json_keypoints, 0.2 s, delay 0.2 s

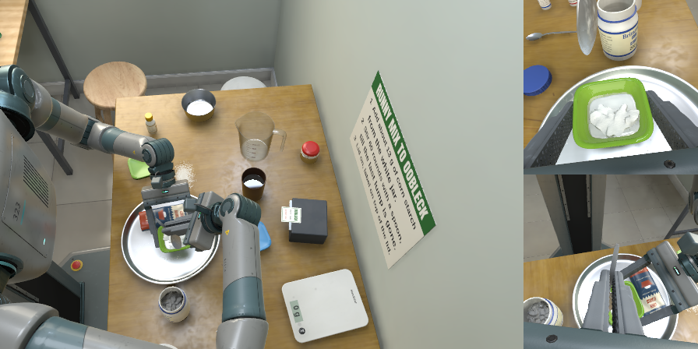R 375 -22 252, -64 28 -72, 40 92 0, 5. L 374 19 78, 4 -73 -69, -100 -4 -1, 95. Base. Camera 470 -450 1237, 14 48 -87, 98 -19 6
{"right": {"points": [451.7, -55.0, 338.5, 370.0, -33.2, 252.4, 380.0, -10.2, 252.3]}, "left": {"points": [369.4, 106.2, 160.8, 316.0, 16.7, 77.9, 431.2, 21.6, 78.7]}, "base": [0.0, 0.0, 0.000]}

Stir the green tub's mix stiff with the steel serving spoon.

{"right": {"points": [426.6, 0.2, 295.3, 346.5, 25.0, 208.8, 354.7, 43.3, 208.8]}, "left": {"points": [361.9, 110.7, 123.0, 306.8, 23.0, 40.7, 418.6, 24.3, 40.4]}, "base": [-0.1, 0.0, 0.000]}
